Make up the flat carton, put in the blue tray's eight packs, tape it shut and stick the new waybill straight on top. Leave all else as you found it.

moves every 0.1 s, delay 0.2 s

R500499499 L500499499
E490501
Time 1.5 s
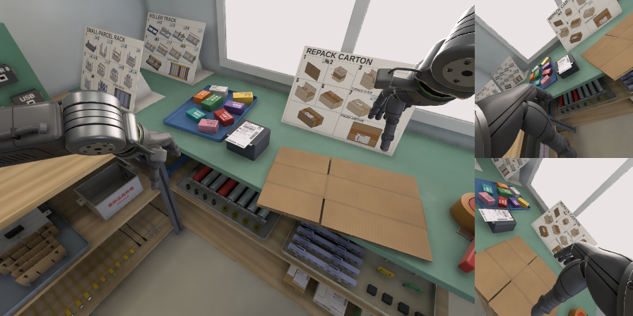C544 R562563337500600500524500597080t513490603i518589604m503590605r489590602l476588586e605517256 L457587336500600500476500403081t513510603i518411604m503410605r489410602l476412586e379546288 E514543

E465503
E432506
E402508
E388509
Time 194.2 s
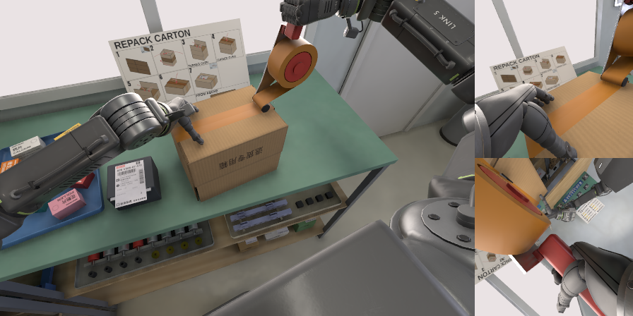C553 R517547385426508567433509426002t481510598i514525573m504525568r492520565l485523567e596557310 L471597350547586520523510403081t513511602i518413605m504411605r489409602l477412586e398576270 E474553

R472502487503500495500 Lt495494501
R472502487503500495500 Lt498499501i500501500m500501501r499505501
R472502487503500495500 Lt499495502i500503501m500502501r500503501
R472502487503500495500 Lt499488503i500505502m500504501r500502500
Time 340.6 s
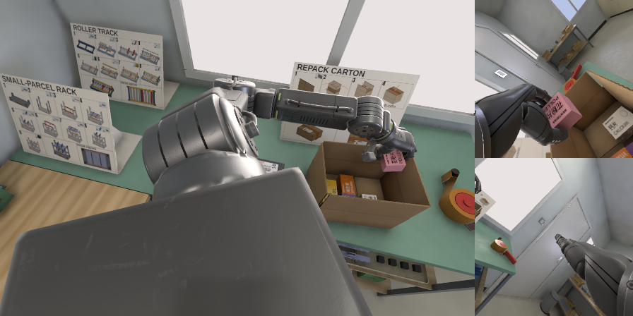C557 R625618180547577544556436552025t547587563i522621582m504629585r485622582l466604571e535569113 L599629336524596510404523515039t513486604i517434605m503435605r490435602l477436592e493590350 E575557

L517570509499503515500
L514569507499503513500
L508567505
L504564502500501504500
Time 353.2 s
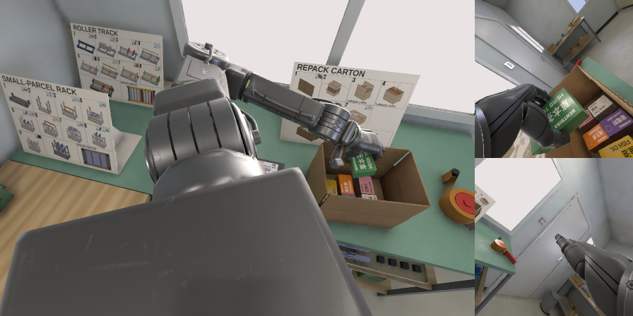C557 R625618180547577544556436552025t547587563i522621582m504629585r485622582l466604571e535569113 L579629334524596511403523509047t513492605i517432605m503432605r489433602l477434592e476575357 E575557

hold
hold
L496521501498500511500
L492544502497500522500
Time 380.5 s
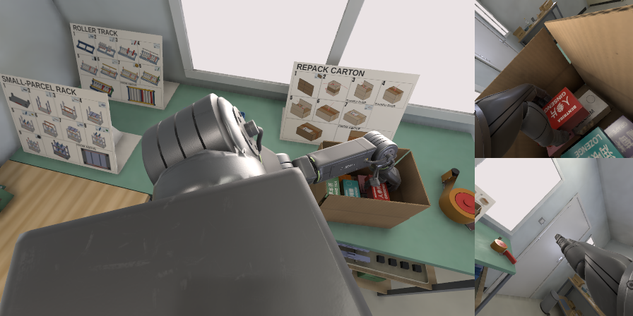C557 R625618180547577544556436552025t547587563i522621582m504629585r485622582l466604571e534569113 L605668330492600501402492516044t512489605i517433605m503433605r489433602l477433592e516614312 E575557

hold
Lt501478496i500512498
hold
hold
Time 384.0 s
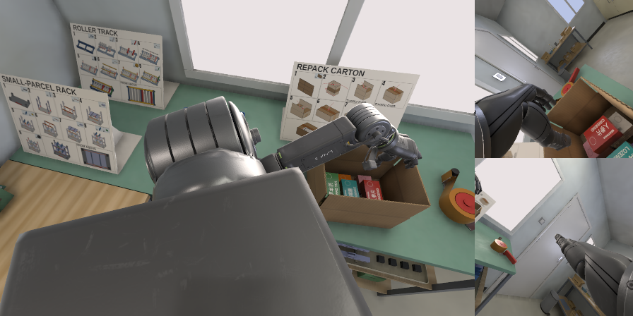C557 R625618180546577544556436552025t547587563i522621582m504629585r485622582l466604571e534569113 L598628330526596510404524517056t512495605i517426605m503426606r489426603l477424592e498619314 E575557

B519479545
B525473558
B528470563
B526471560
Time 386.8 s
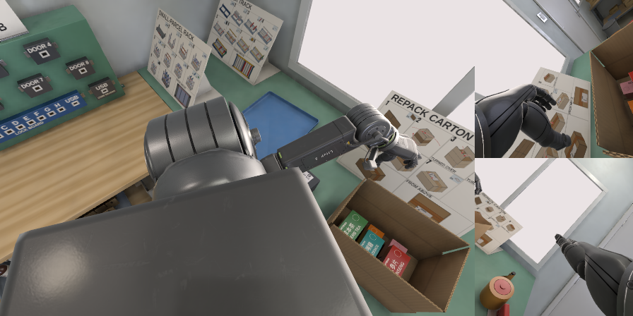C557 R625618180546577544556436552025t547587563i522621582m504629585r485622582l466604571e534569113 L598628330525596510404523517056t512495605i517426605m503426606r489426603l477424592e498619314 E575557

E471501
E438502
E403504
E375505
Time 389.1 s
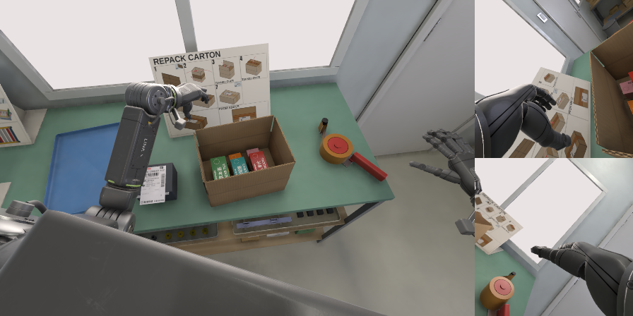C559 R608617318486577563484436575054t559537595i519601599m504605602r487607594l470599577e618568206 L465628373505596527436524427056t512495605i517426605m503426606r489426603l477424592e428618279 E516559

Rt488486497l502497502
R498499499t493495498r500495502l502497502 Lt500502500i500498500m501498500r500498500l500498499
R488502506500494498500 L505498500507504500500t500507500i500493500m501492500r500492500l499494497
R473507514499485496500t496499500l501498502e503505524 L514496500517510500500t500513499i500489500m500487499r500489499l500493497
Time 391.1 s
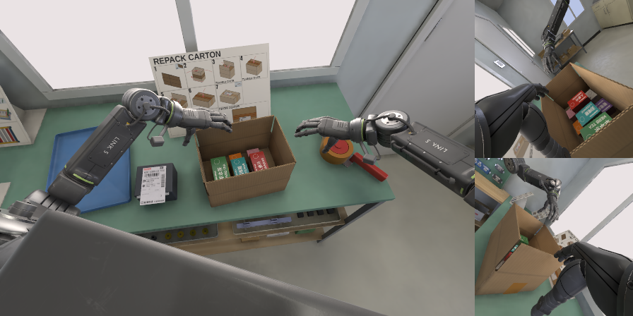C559 R550638348465592515415462537080t513489603i518589604m504590605r489590602l476588586e600579268 L475630347519598505405520478081t513527593i517395594m503394595r489394592l475398574e403606281 E516559

R495513498 L502517499
R491522496500499500500 L504527498500499500500
R487526494 L508533497
R482525492 L513531498
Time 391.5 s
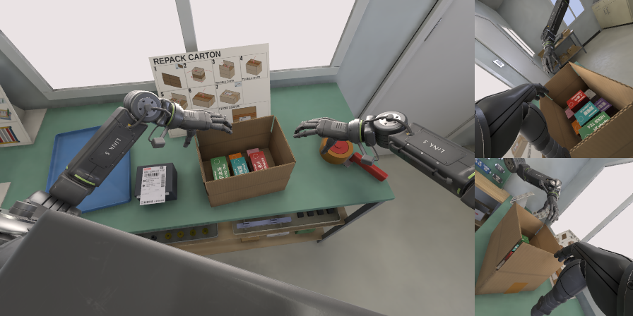C559 R549640348465592515415462537080t513489603i518589604m504590605r489590602l476588586e599579268 L475633347520598504405520478081t513527593i517395594m503394595r489394592l475398574e404606281 E516559

R475518491500498498500 L522523502500499501500
R468513491499497495500 L529515505
R464512492497494492500 L533510507500500500500
R465516493496492490500 L532509507501500498500
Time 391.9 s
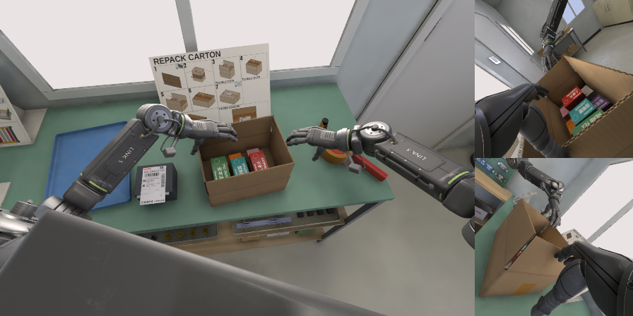C559 R544648346465593515415462536080t513489603i517589604m504590605r489590602l476588586e596584269 L479642347519598504405520476081t513527593i517395594m503394595r489394592l475398574e407610280 E516559

R470524496496489488500 L528510506502500496500
R479529499496488487500 L525512506t500499500
R491529502497488487500i502499500 L522516505
R503523503498490490500 L521522504500500502500
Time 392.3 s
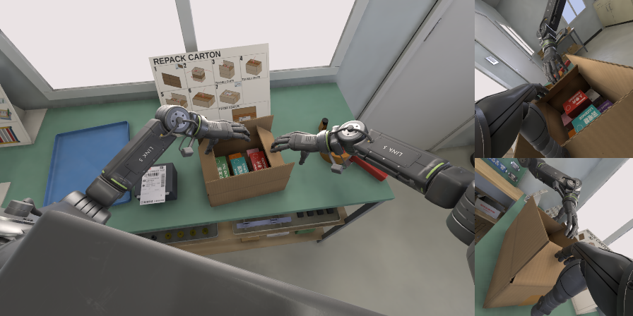C559 R534653344473596508409472529080t513489603i517591604m504590605r489590602l476588586e591583274 L489645349521598505405521477081t513527593i517395594m503394595r489394592l475398574e415612283 E516559

R512512504m499499501 L520528504498500507500t500497502
R518497504499498497500m499496501 L518534503497500512500
R523478504500499498500 L515535503497500515500t500496503
R524462502500499497500i499500501m499493502 L511534502497500514500
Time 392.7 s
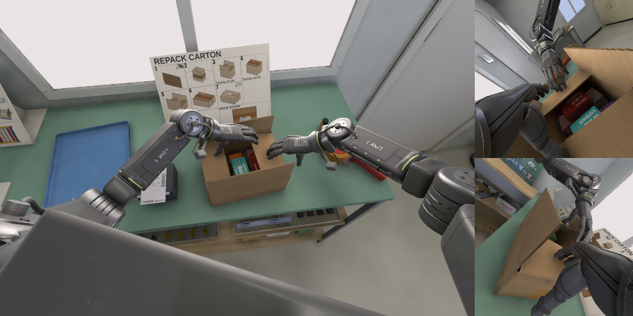C559 R534659346482598504404481520080t513489603i518589604m504594604r489590602l476588586e583584280 L496652351517598504404518476081t512529591i517395594m503394595r489394592l475398574e422614285 E516559

R520450495 L506529500498500510500t500496503
R514443487m500499500 L503525499t500495503
R508440480499499499500m500501499 L501521499500500501500m500502501
R505445479 L500517499
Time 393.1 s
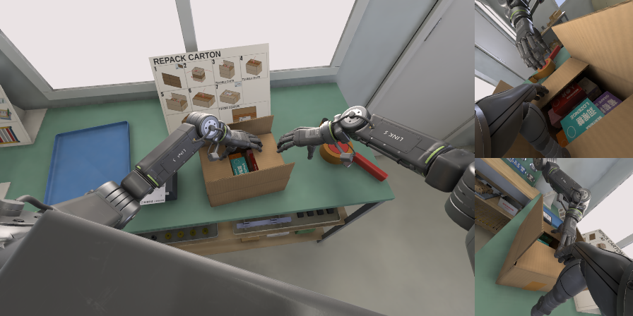C559 R541648346484599504403484519080t513489603i518589604m503588606r489590602l476588586e589578279 L498662352503600501403503476081t513528592i517395594m503393594r489394592l475398574e429614289 E516559

R502462484m500502500
Lt500498502m500500501
Lt501495504i500503502m501501501
Lt501491506i500505503m501502501
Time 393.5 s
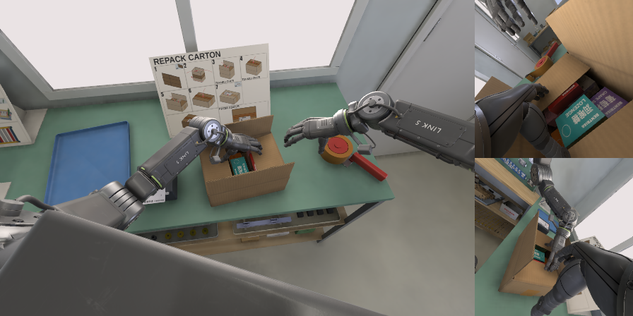C559 R542633340485599504403485519080t513489603i518589604m503590605r489590602l476588586e599567275 L499666352502600501403503476081t512528592i517395594m503394594r489394592l475398574e430615290 E516559

R499499500 Lt501490506m501503501
R499499499 Lt500492505i500502501m500502501
R491502486502508503500 L498505498500500498500t500493505
R480505469504517507500 Lt500494504i500500499
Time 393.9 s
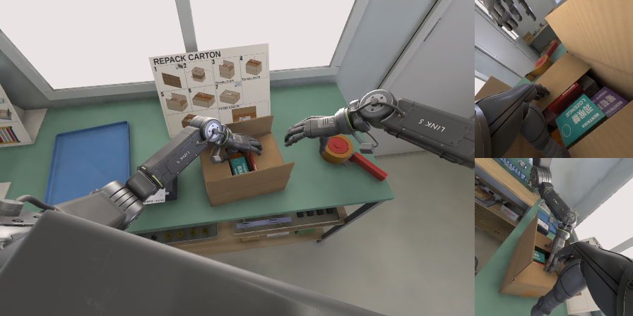C559 R542632340485599503403484518080t513489603i518589604m503590605r489590602l476588586e600566275 L499666352502600501403502476081t513528592i517399596m503394594r489394592l475398574e431614290 E516559

R470507453506526511500
R464506445507529514500 L499504498
R461504443507529516500e508462500
R462503445507528516500e496462515 Lt501492505i500501501
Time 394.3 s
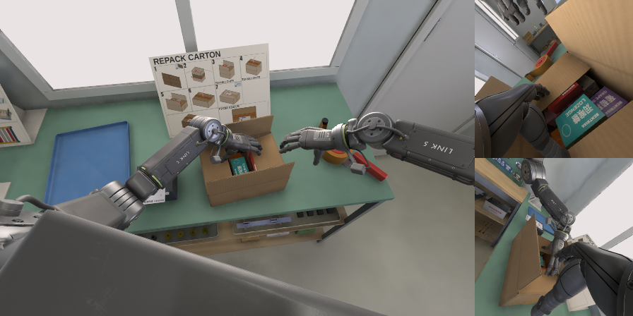C559 R536634331480597511409478535080t513489603i518589604m503590605r489590602l476588586e605565268 L498666352502600501403502476081t512528592i517399596m503394594r489394592l475398574e431614290 E516559

R469510450506525514500e492487514
R479523457504522509500e497524498 L498503499t501491505
R487533469503516505500e500546487 Lt501492505
R492537485e499550484 Lt501493504
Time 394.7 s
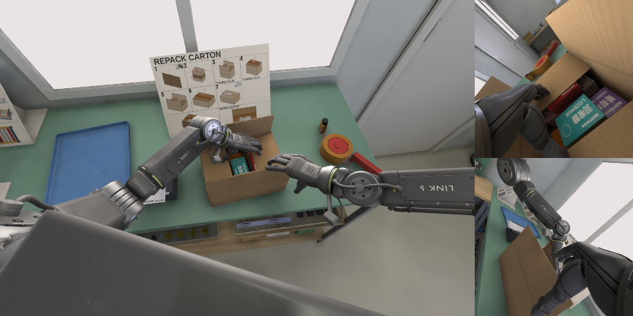C559 R524636315469592526428460557080t513489603i518589604m503590605r489590602l476588586e607556270 L499666352502600501403502476081t512528593i517399596m503394594r489394592l475398574e431614290 E516559

R494531503500504500500e494538492 L499504499
R493520520498501498500e489519506 Lt501494504
R491510531495501495500
R490506537493500493500 Lt501493505
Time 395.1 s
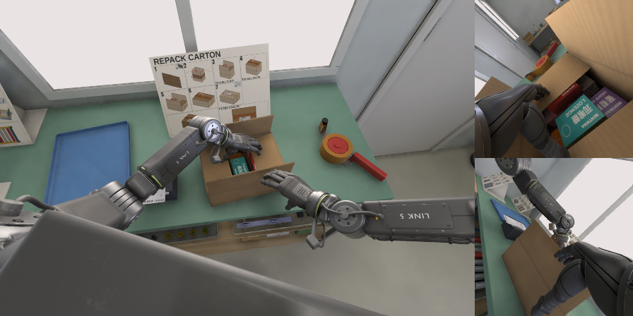C559 R521646311470590530436457564080t513489603i518589604m503590605r489590602l476588586e606569266 L498666352502600501403502476081t512527593i517399596m503394594r489394592l475398574e430614290 E516559

R490508538490500490500
R490514537489500488500 Lt501494504i500499500
R491520534487500487500r498504499 Lt501495503
R492527528487501486500r497505499 Lt501496502i501498499m501501501
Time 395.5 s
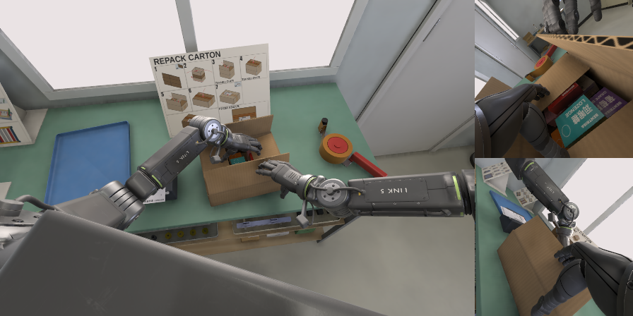C559 R519649322476594523433467566080t513489603i518589604m503590605r491587603l476588586e599568275 L498666353502600501403502476081t511527593i517399596m502394594r489394592l475398574e431614291 E516559

R494528521488501487500 L498498500t501497502
R496526513490501489500 L497487500t501497502i500498499
R498519507493500492500r500499500 L496470501t501496503
Rr501498500 L495453502
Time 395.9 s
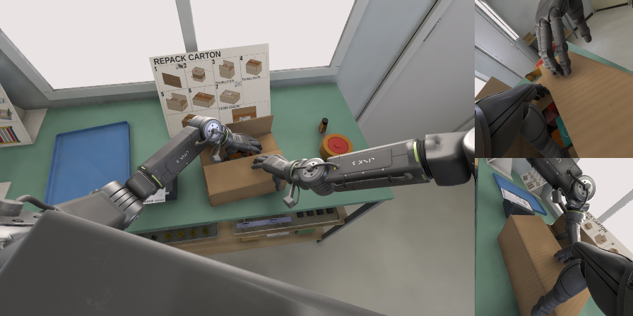C559 R517657329489599510430485570080t513489603i518589604m504589605r488592602l476588586e585562288 L499665352502600501403502476081t512527593i518398595m503394594r489394592l475398574e431614290 E516559

L494441505
L493436509t500502499i500498499m500499500
L491438514m500499500e485478525
L486445520e479471531
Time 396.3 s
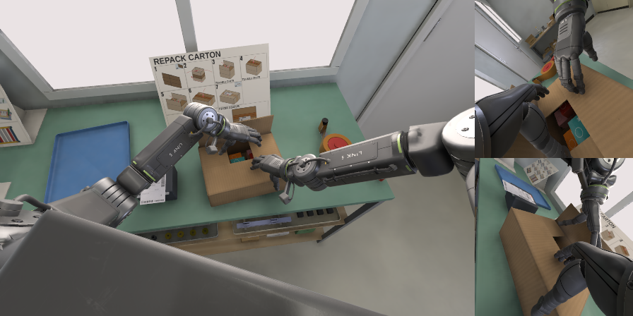C559 R517660330493600507429490570080t513489603i518589604m504590604r489590602l476588586e579561291 L497652353503600501403503476081t513524595i517396595m504395595r489394592l475398574e427613291 E516559

L476459524499500501500e471464532
L463476530e470464527
L454491533499500502500
Rm498500502 L451503534499500502500
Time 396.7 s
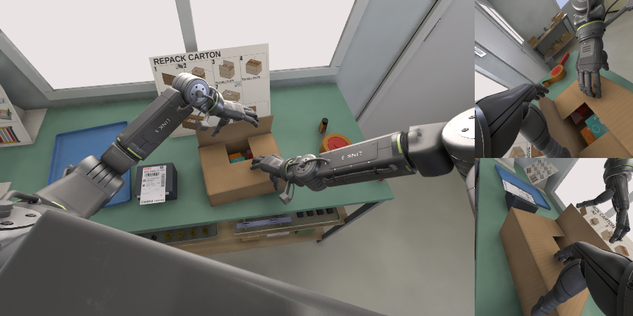C559 R517660330493599507429490570080t513489603i518589604m504590604r489590602l476588586e579561291 L492635359503600501403503476081t513526594i517395594m504394595r489394592l475398574e421605300 E516559

L459515527
L472528516
L487532501
L498527486
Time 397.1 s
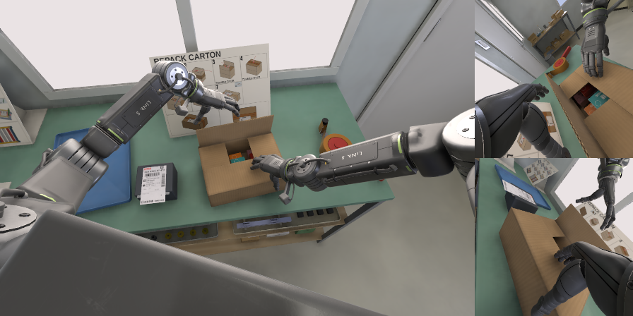C559 R517660330493599507429490570080t513489603i518589604m504589605r489590602l476588586e580561291 L479636369501600500403501476081t513526594i517395594m504394595r489394592l475398574e415597305 E516559

L505519474
L508513467
L509513465
L509516465i502501500
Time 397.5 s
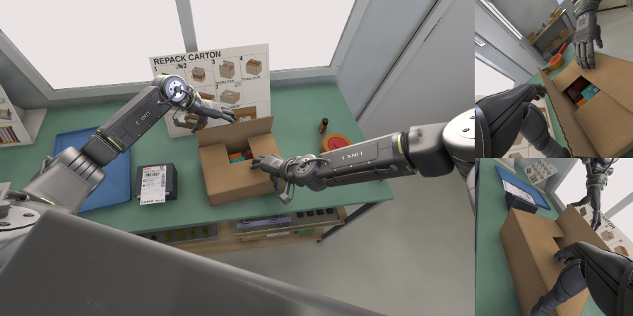C559 R517660330493599508429490570080t513489603i518589604m504589605r489590602l476588586e580561291 L477644365501600500403501476081t513526594i516394594m504394595r489394592l475398574e414600301 E516559

L509521467
L508527470
L507532475i505503502
Rm499502501 L506535481t500500499i505504503
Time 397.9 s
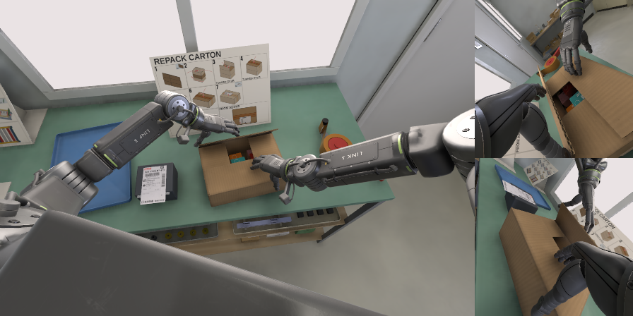C559 R517660330493599508429490570080t513489603i518589604m503589605r489590602l476588586e580561291 L480650354502600501403502475081t513527594i513392592m503394595r489394592l475398574e410603294 E516559

L504532487499501502500i506504503
L503524492i506505504
L502516495i505505503
L501509498t500500501m501501501
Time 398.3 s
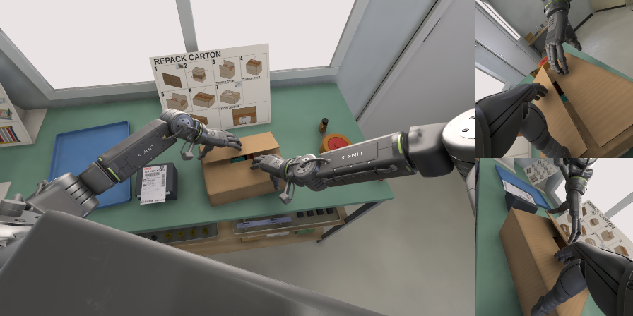C559 R517660331493599508429490570080t513489603i518589604m503590605r489590602l476588586e580561292 L481659350502600500403502475081t513527593i518395593m503394594r489394592l475398574e410606290 E516559

L500504499
R501503500 L500501500
R501497498499500500500 L500494500i500501501m502502501
R502487496501500501500 L499484502i499500501
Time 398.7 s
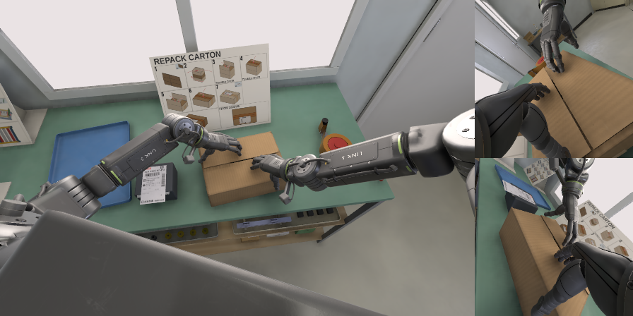C559 R517660331493599508429490570080t513489603i518589604m503590605r489590602l476588586e580561291 L481661349501600500403501476081t513527594i521397595m502393594r489394592l475398574e411607290 E516559

R503477492503500503500m498501500 L498473505m502502501
R504468487505500505500 L497465510i498500501
R506465483506500507500m499500499 L496461514i497500500m500499500
R507465481507500507500 L496460518m499499500
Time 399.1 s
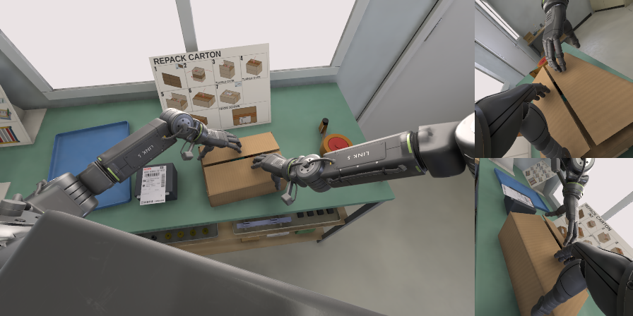C559 R517655329491599510430487570080t513489603i518589604m502591606r489590602l476588586e582559289 L481656349501600500403501476081t513527594i520396595m504395595r489394592l475398574e410606290 E516559

R506471483506500507500m501500499 L496465517
R504481488m501499500 Li500500499
L498489505i500499499
Rm501499500 L499496501
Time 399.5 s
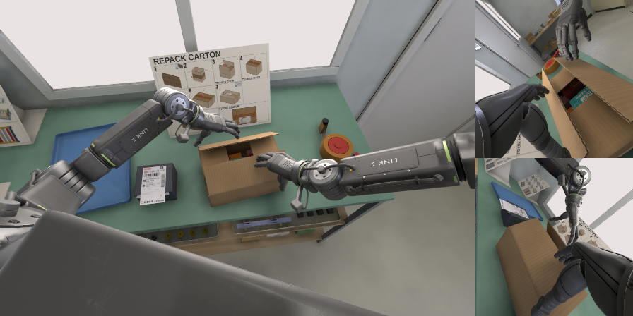C559 R518645324484597517431477569080t513489603i518589604m502591605r489590602l476588586e592556284 L480644355500600500403500476081t513527594i518396595m503394595r489394592l475398574e409602294 E516559

hold
hold
hold
hold
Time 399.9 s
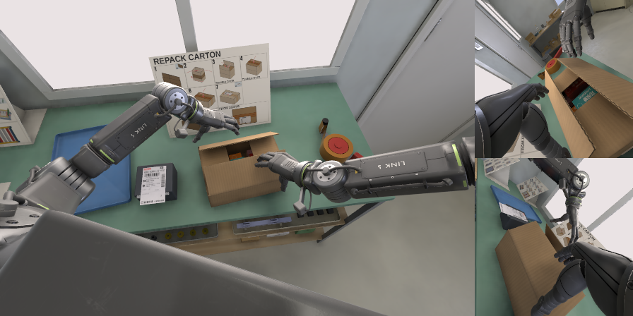C559 R519644323483597517431476568080t513489603i518589604m503589605r489590602l476588586e595556282 L479642356500600500403500476081t513527594i518395594m503394595r489394592l475398574e409601296 E516559

L501500498
R500499498 L502499498
hold
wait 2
R501480499 L500480499
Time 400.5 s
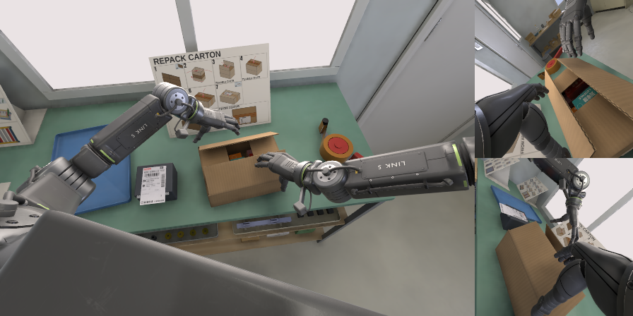C559 R518644323483597517431476568080t513489603i518589604m503589605r489590602l476588586e595556281 L480642356500600500403500476081t513527594i518395594m503394595r489394592l475398574e409601296 E516559

R500464498 L500464499
R500464498 L500463499
R500477498
hold
hold
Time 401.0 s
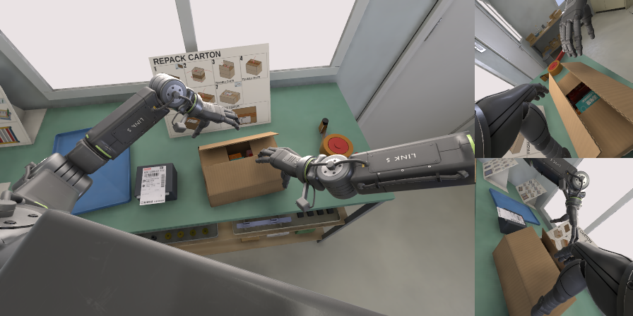C559 R518636323483597518431475568080t513489603i518589604m503589605r489590602l476588586e595549281 L480635356500600500403500476081t513527594i518395594m503394595r489394592l475398574e408599297 E516559

hold
hold
L500499498
B500499501
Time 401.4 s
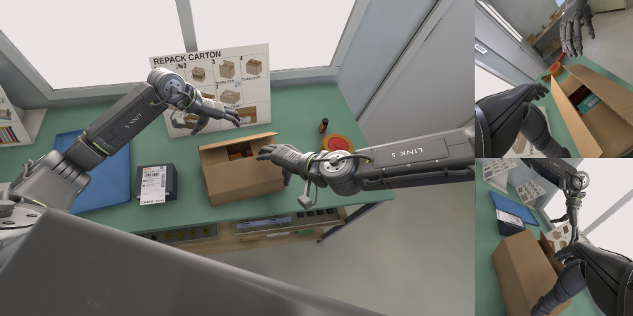C559 R519634323483597517431476568080t513489603i518589604m503589605r489590602l476588586e596547281 L480633356500600500403500476081t513527594i518395594m503394595r489394592l475398574e408598298 E516559

B504491508
B511478520
B518464532
B522456539
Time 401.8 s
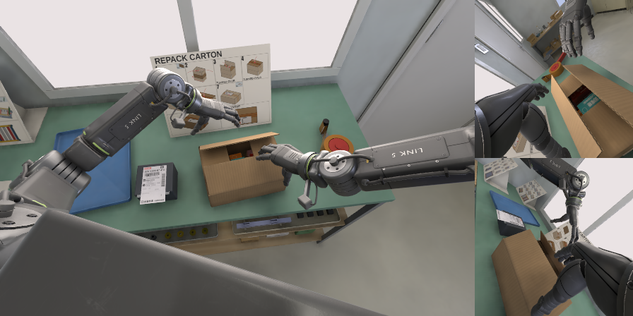C559 R519633323483597517431476568080t513489603i518589604m503589605r489590602l476588586e597547281 L480632356501600500403501476081t513527594i518395594m503394595r489394592l475398574e409598299 E516559

B522457538
B517466530
B509482517
hold
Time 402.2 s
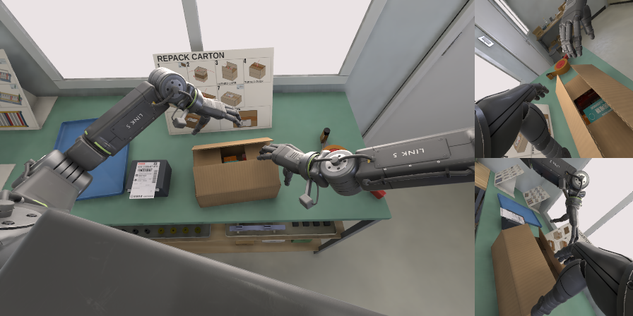C559 R518634323482597517432475568080t513489603i518589604m503589605r489590602l476588586e592548279 L479632356500600500403499476081t513527594i518395594m503394595r489394592l475398574e405598299 E516559

hold
hold
hold
hold
